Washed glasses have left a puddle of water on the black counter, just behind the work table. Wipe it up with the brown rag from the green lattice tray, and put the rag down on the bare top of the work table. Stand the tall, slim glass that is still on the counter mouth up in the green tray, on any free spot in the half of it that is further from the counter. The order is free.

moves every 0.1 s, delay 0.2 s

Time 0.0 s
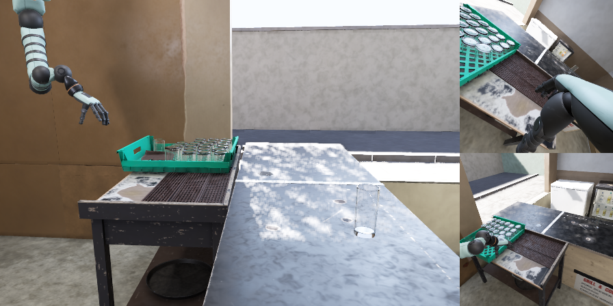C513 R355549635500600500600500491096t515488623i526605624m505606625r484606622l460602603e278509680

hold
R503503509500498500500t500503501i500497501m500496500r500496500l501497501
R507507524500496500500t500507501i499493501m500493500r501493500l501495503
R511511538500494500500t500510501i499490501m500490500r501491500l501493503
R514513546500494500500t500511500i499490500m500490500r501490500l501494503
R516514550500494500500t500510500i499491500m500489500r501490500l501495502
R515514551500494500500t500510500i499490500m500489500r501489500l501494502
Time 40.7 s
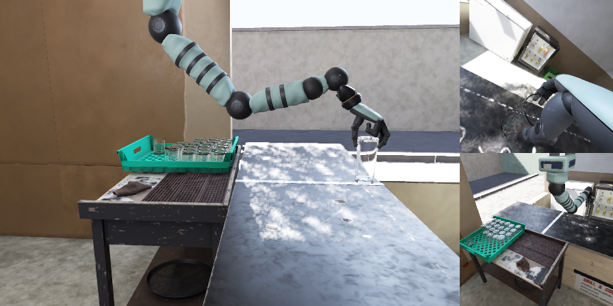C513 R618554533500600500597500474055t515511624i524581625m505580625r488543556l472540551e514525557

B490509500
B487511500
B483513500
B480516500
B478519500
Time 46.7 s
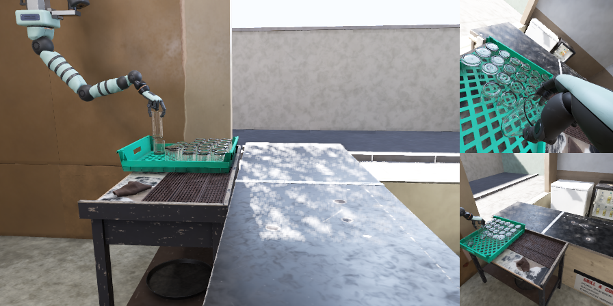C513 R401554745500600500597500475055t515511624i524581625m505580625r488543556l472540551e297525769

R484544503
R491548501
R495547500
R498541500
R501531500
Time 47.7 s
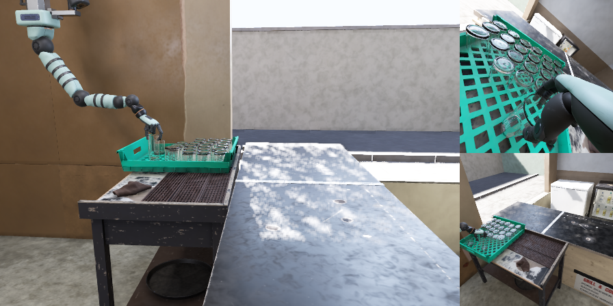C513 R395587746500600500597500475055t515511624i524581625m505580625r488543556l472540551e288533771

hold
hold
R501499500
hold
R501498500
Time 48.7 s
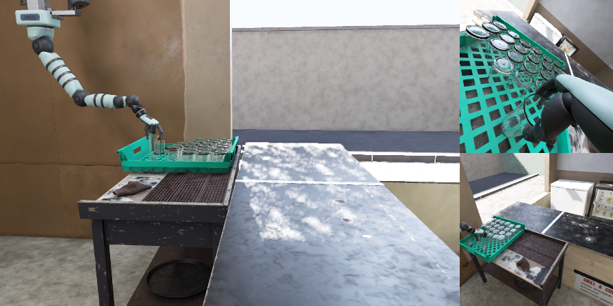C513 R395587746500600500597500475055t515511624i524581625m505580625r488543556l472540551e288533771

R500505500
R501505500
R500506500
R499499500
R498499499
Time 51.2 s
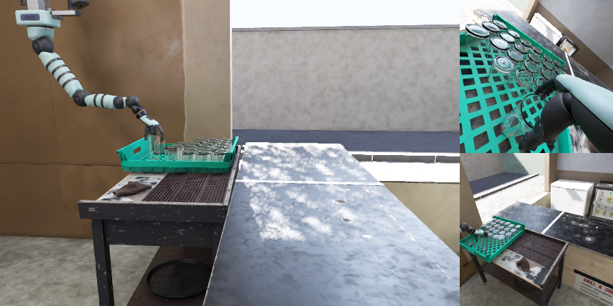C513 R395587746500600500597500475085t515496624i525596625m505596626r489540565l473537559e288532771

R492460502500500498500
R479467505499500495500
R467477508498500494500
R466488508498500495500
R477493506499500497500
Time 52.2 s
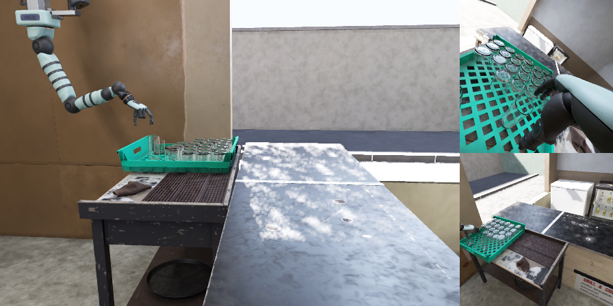C513 R381566750510599497596490474085t515496624i525596625m505596626r489540566l473537559e272543775

hold
hold
hold
hold
hold
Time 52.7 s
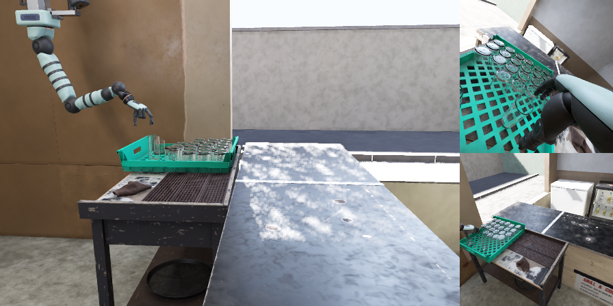C513 R381566750510600497596490474085t515496624i525596625m505596626r489540566l473537559e272543775

hold
hold
hold
hold
hold
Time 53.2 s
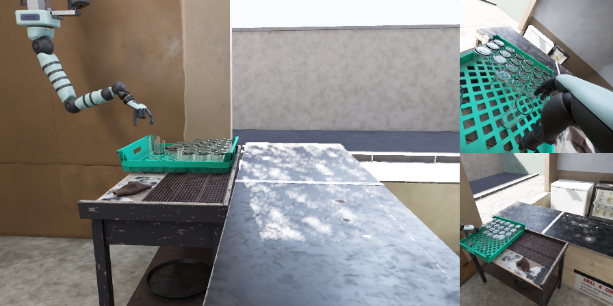C513 R381566750510600497596490474085t515496624i525596625m505596626r489540566l473537559e272543775

hold
hold
hold
hold
hold
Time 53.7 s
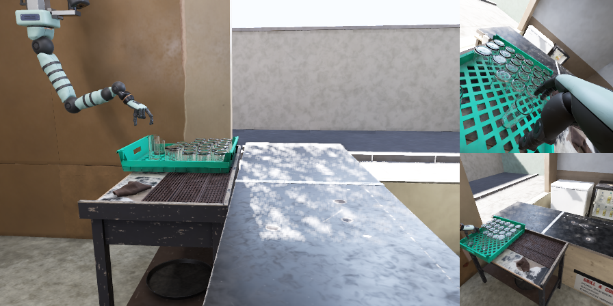C513 R381566750510599497596490474085t515496624i525596625m505596626r489540566l473537559e272543775

done
